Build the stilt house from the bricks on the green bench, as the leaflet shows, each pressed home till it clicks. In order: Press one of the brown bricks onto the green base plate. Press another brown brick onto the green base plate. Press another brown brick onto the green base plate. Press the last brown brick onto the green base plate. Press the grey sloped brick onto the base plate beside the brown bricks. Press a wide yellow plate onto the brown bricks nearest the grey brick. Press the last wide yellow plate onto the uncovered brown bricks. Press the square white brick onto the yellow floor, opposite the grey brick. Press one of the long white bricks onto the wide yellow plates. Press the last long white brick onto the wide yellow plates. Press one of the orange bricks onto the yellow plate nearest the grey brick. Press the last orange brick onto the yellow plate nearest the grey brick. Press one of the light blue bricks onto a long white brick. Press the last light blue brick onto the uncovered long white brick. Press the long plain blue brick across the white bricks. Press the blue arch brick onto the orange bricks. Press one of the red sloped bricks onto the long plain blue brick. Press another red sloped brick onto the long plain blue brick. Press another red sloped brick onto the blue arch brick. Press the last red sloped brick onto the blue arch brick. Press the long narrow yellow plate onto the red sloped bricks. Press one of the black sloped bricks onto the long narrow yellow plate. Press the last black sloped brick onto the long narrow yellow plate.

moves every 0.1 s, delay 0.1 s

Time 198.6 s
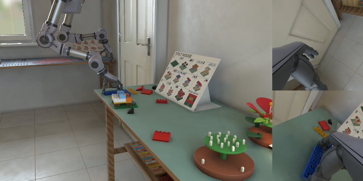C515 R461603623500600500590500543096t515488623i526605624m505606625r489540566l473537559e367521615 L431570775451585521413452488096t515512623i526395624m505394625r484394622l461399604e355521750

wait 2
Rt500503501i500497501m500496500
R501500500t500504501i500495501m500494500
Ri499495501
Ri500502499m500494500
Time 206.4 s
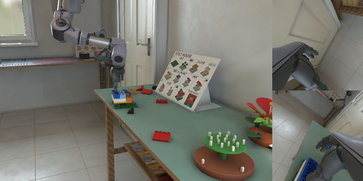C515 R470585578501600500479501598074t515502625i524591626m505591625r489540566l473537559e405505566 L431570775451585521413452488096t515512623i526395624m505394625r484394622l461399604e355521750

R497512502t500516500i500494500m500494500r500500498l500500498
R495516504t501530498i499486500m500486499r500500497
R494519506t500500499i500501500m500502500r500500501l500500501
R493521508l500500502
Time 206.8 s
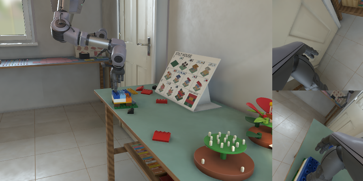C515 R470586577502600496479505598063t515504624i524583626m505583625r489540564l473537558e404506567 L431570774451585520413452488096t515512623i526395624m505394625r484394622l461399604e355521750

R493522509t501497500
hold
R494520502t499504501
R495516499t499506501
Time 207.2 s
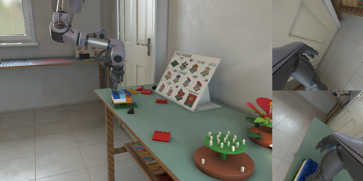C515 R469587580504600493480508598080t516496624i525591626m505591625r489540566l473538560e402507568 L431570775451585520413452488096t515512623i526395624m505394625r484394622l461399604e355521750

R497509496t499509501
R499501494t499510501
R501492494t500511501
R502489496t501509501
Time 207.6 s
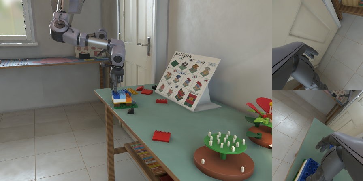C515 R469586578502600496479504598073t514504624i525591626m505591625r489540566l473538560e404506566 L431570775451585521413452488096t515512623i526395624m505394625r484394622l461399604e355521750

R502492498t501501500
Rt500497500
Rt500496500
Rt500497500
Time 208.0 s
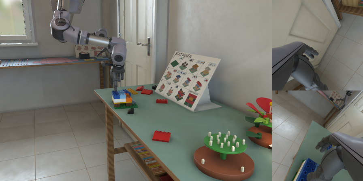C515 R469584578501600500479501598072t515504625i525591626m505591625r489540566l473538560e405504565 L431570775451585521413452488096t515512623i526395624m505394625r484394622l461399604e355521750

R500498501
R501493503
R504492508t500495500i500505500m500504500
R509496515500499500500t500492500i501508500m500508500
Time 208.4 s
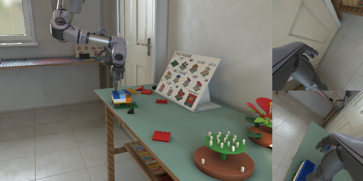C515 R470582579500600500479500598076t515501625i525592626m505592625r489540566l473538560e405504564 L431570775451585521413452488096t515512623i526395624m505394625r484394622l461399604e355521750

R514501526500498500500t500490499m500510500
R518505535500497500500t500490498i501507499m500511500
R521508541500496500500i501507499
R523509543500496500500
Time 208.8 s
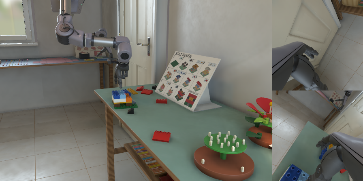C515 R478583593500600500475500597096t515490623i526603625m505605625r489540566l473538560e410514577 L431570775451585521413452488096t515512623i526395624m505394625r484394622l461399604e355521750

R523510544500496501500
R523511544500496501500
R522510542500496500500
R519508537500497499500
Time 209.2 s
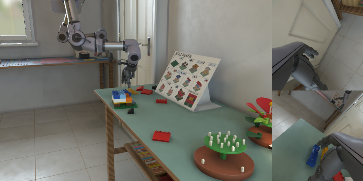C515 R488588611500600500469499595096t515488623i526605624m505606625r489540566l473538560e422522597 L431570775451585521413452488096t515512623i526395624m505394625r484394622l461399604e355521749

R515507530500498500500
R512506522
R508503513500499500500
R503501505
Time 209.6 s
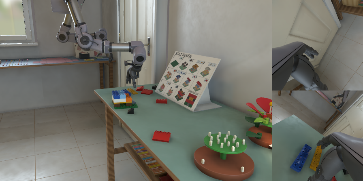C515 R494590621499600501467499594096t515488623i526605624m505606625r489540566l473538560e428523607 L431570775451585521413452488096t515512623i526395624m505394625r484394622l461399604e355521750

hold
hold
hold
R494504500
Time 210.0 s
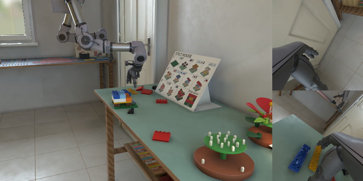C515 R494590621500600501467499594096t515488623i526605624m505606625r489540566l473538560e428524608 L431570775451585521413452488096t515512623i526395624m505394625r484394622l461399604e355521750

R487508500
R480513500
R479516501
R484517501
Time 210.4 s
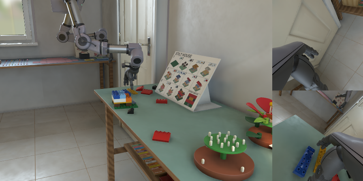C515 R487595621500600501467499594096t515488623i526605624m505606625r489540566l473538560e422525607 L431570775451585521413452488096t515512623i526395624m505394625r484394622l461399604e355521750

R490518500499500499500
R497517499
R499516500500500500500
R500509500
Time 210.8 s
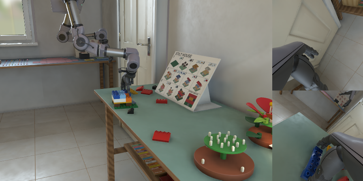C515 R484602621500600500467500594096t515488623i526605624m505606625r489540566l473538560e422526609 L431570775451585521413452488096t515512623i526395624m505394625r484394622l461399604e355521750

hold
R500500500
hold
hold
Rt500509502i499494501m500497500
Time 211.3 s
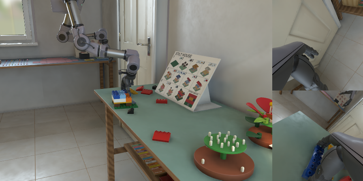C515 R484603621500600500467500594096t515488623i526605624m505606625r489540566l473538560e422526609 L431570775451585521413452488096t515512623i526395624m505394625r484394622l461399604e355521750

R499500501t500510502i499492501m500495500
Rt500509501i499493501m500495500
Rt501501500i500499500m500495500
Rt501503501i500497501m500499500
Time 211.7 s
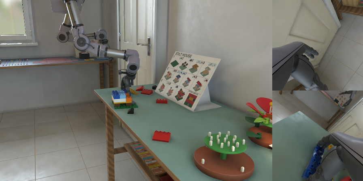C515 R484603622500600500467500594093t514493624i526601625m505602625r489540566l473538560e422526609 L431570775451585521413452488096t515512623i526395624m505394625r484394622l461399604e355521750

Rt501519503i499489502m500493501r500500499l500500498
Rt501536501i499482502m500485500r500500497
R501498500t502547497i498476502m500479499l500500497
R500492500t502546497i498476502r500500497
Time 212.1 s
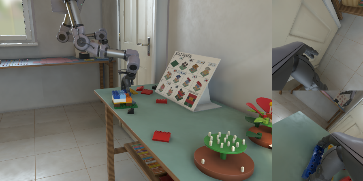C515 R484603622500600500467500594090t514496624i525600625m505601625r489540563l473538558e422526609 L431570775451585521413452488096t515512623i526395624m505394625r484394622l461399604e355521750

R500485499m500479499r500500497l500500498
R500483495t504544497l500500498
R501484489500501500500i498475502m500478499r500500497l500500498
R503484477500502500500
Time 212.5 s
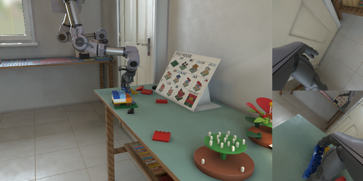C515 R484596620500600500467500595090t513496624i525600625m505601625r489540560l473538555e419525606 L431570775451585521413452488096t515512623i526395624m505394625r484394622l461399604e355521750

R504483466500502501500r500501497l500501498
R505483456500503501500
R506483450500504500500
R506484448501504500500t505544497r500501498l500501498
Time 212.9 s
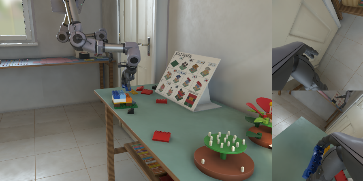C515 R486589602500600500472500596090t513496624i525600625m505601625r488541557l473538553e420520590 L431570775451585520413452488096t515512623i526395624m505394625r484394622l461399604e355521750

R506485448501504501500
R506486449500504501500
R506487453500504500500
R504490459500503500500
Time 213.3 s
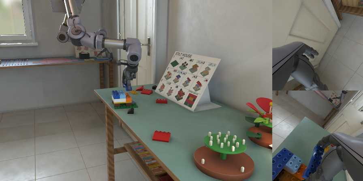C515 R487583581499600501478499597090t514496624i525600625m505601625r488542556l472539551e423511577 L431570775451585520413452488096t515512623i526395624m505394625r484394622l461399604e355521750

R503494468500502500500
R502501479
R502506489
R501506497
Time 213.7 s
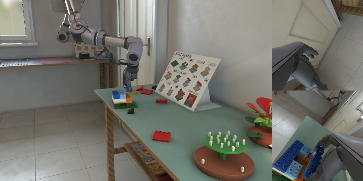C515 R488582570499600501479499598090t514496624i525600625m505601625r488542556l472539551e427508574 L431570775451585521413452488096t515512623i526395624m505394625r484394622l461399604e355521750

R500502500499500500500
hold
hold
R500506499
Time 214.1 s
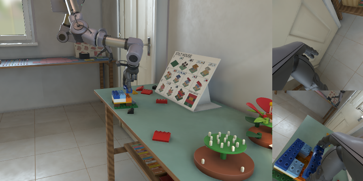C515 R488583570499600500479499598090t514496624i525600625m505601625r488542556l472539551e427508574 L431570775451585521413452488096t515512623i526395624m505394625r484394622l461399604e355521750

R500511499499501499500
R500512500
R499509500
R498506500
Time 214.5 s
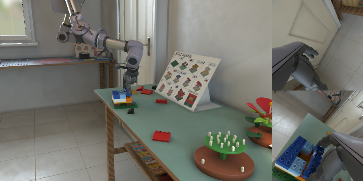C515 R488587570500600500480500598090t514496624i525600625m505601625r488542556l472539551e429509576 L431570775451585521413452488096t515512623i526395624m505394625r484394622l461399604e355521750

R497504500
R498503500
R499502500t505544497r500501500l500501499
R500502500
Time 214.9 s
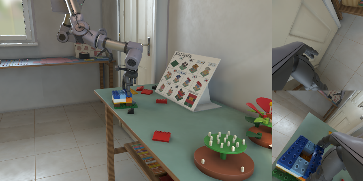C515 R487589570500600499480501598090t514496624i525600625m505601625r488542556l472540551e429509577 L431570775451585521413452488096t515512623i526395624m505394625r484394622l461399604e355521750

R500503500
R499505501
R499506501
R498507501
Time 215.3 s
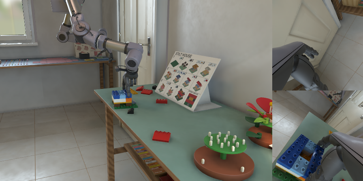C515 R487590570500600499480501598090t515496624i525600625m505601625r488543556l472540550e429510578 L431570775451585521413452488096t515512623i526395624m505394625r484394622l461399604e355521750

R498508501
R498507501
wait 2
R499503501t501522502i499488502m500489501
R500500500t499500500i500500501m500500501
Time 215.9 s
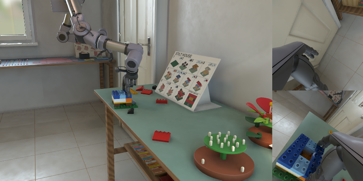C515 R487590570500600499480501598090t515496624i525600625m505601625r488543556l472540550e430510578 L431570775451585521413452488096t515512623i526395624m505394625r484394622l461399604e355521750

Rt500499500i500501500m500501500
hold
Rt500500501i500499500m500501500
R500500500i500501500
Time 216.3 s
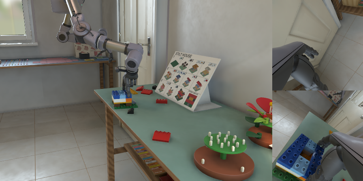C515 R487590570500600499480500598095t515493624i526603625m505603625r488543556l472540550e430510578 L431570775451585521413452488096t515512623i526395624m505394625r484394622l461399604e355521750

Rt500497499m500504500
Rt500495498i500502500m500503500r500498505l500499504
Ri500502500r500497506l501498506
Rt500497499r500498507l501498506
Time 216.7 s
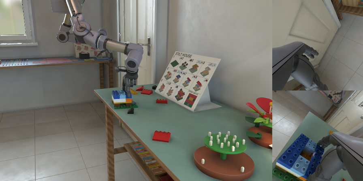C515 R487590570500600499480501598096t515489623i526606624m505606625r488542558l472539553e430510578 L431570775451585521413452488096t515512623i526395624m505394625r484394622l461399604e355521750

Rr500499505l500499504
Rr500500504l500499503
hold
R500496500
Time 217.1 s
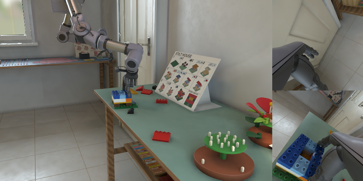C515 R487590570500600499480501598096t515488623i526606624m505606625r489540565l473537558e430510578 L431570775451585521413452488096t515512623i526395624m505394625r484394622l461399604e355521750

R500488500r500500501l500500501
R501481502t500509502i500497501m500497500
R502480507500501500500t500511502i499494501m500494500
R506483516501502500500t500510501i499491501m500491500
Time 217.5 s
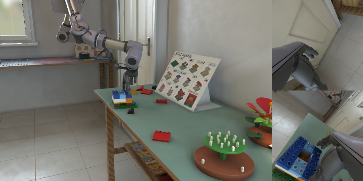C515 R488585571500600499480501598096t515492624i526603625m505605625r489540566l473537559e426509574 L431570775451585520413452488096t515512623i526395624m505394625r484394622l461399604e355521750

R510489527501503500500t500506500i499491500m500490500
R514495536501504500500t500503500m500495500
R517500545500506500500t500502500i500500499m500495500
R518504548500507500500t500502500i500503499m500499500
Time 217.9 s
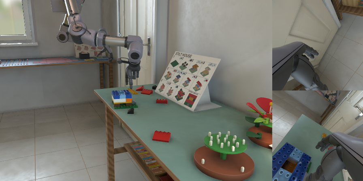C515 R493581583500600500485500599078t515500624i525592626m505595625r489540566l473537560e425512580 L431570775451585521413452488096t515512623i526395624m505394625r484394622l461399604e355521750

R519506549500508500500t500501500i500500499m500498500
R519508549500508500500i500498500
R519508550500508500500
R518508550500508499500
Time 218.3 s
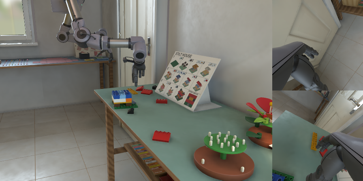C515 R501584604499600500497500600076t515502624i525593625m505593625r489540566l473537560e429519594 L431570775451585521413452488096t515512623i526395624m505394625r484394622l461399604e355521750

R518507548500508499500
R518507549500508500500
R519508549500507500500
R518507547500506499500
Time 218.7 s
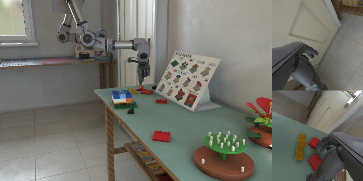C515 R510587625499600500509500600076t515502624i525592625m505593625r489540566l473537560e434522611 L431570775451585521413452488096t515512623i526395624m505394625r484394622l461399604e355521749

R516506543500505499500
R513505536500504500500
R510504527500503500500
R507503517
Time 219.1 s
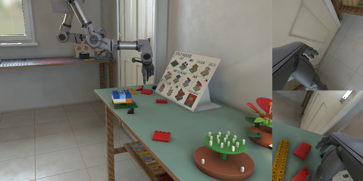C515 R517589642499600500516500599076t515502624i525592625m505593625r489540566l473537560e440521624 L431570775451585521413452488096t515512623i526395624m505394625r484394622l461399604e355521750

R502502507
hold
R500500500
hold
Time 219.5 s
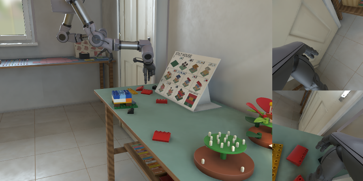C515 R518590645500600500517500599076t515502624i525592625m505593625r489540566l473537560e440521625 L431570775451585521413452488096t515512623i526395624m505394625r484394622l461399604e355521750

R498501501
R493504504
R487509508498500500500
R482514511497500500500
R483517511497500500500
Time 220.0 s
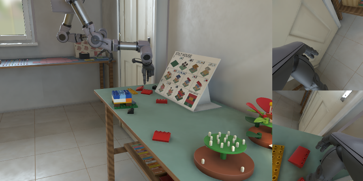C515 R514593647500600498517502599076t515502624i525592625m505593625r489540566l473537560e436523628 L431570775451585521413452488096t515512623i526395624m505394625r484394622l461399604e355521750

R488518507
R494517504498500500500
R497517502
R499514501
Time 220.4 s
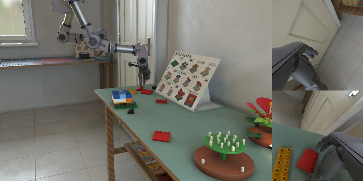C515 R510600650499600495517505598076t515502624i525592625m505593625r489540566l473537560e435523631 L431570775451585521413452488096t515512623i526395624m505394625r484394622l461399604e355521750

hold
R501501499
hold
hold
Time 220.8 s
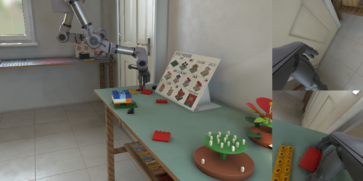C515 R510603650499600495517505598076t515502624i525592625m505592625r489540566l473537560e435523631 L431570775451585521413452488096t515512623i526395624m505394625r484394622l461399604e355521750

R500500500t500503500i500498500m500497500
R500500501t500506500i500495500m500495500
Rm500495500
Rt500505500i500495500m500495500
Rt500505500i500495500m500495500
Rt500505500i500495500m500495500
